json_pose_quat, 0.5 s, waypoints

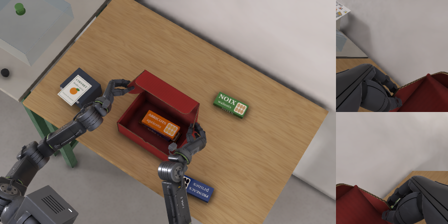R 661 -143 196, 77 58 -26, 60 -80 0, 0, tips 13 29 105, 18 43 105, 1 42 106, -10 43 101, -23 41 92. L 665 139 197, 76 -60 -27, -62 -78 0, 0, tips 13 -31 105, 19 -44 105, 1 -43 106, -10 -44 102, -23 -39 91. Base. Camera -5 -433 1905, 35 21 -91, 55 -84 1
{"right": {"position": [0.661, -0.143, 0.196], "rotation": [0.192, -0.754, -0.251, -0.577], "gripper": 0.000, "thumb": [0.013, 0.029, 0.105], "index": [0.018, 0.043, 0.105], "middle": [0.001, 0.042, 0.106], "ring": [-0.010, 0.043, 0.101], "little": [-0.023, 0.041, 0.092]}, "left": {"position": [0.665, 0.139, 0.197], "rotation": [0.198, 0.750, -0.263, 0.573], "gripper": 0.000, "thumb": [0.013, -0.031, 0.105], "index": [0.019, -0.044, 0.105], "middle": [0.001, -0.043, 0.106], "ring": [-0.010, -0.044, 0.102], "little": [-0.023, -0.039, 0.091]}, "base": [0.000, 0.000, 0.000]}

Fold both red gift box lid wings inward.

{"right": {"position": [0.652, -0.106, 0.197], "rotation": [0.207, -0.746, -0.270, -0.572], "gripper": 0.020, "thumb": [0.012, 0.018, 0.104], "index": [0.017, 0.056, 0.105], "middle": [0.000, 0.059, 0.106], "ring": [-0.010, 0.055, 0.102], "little": [-0.023, 0.056, 0.091]}, "left": {"position": [0.656, 0.100, 0.196], "rotation": [0.218, 0.741, -0.284, 0.568], "gripper": 0.019, "thumb": [0.013, -0.020, 0.104], "index": [0.019, -0.057, 0.105], "middle": [0.001, -0.058, 0.105], "ring": [-0.011, -0.055, 0.102], "little": [-0.023, -0.054, 0.092]}}
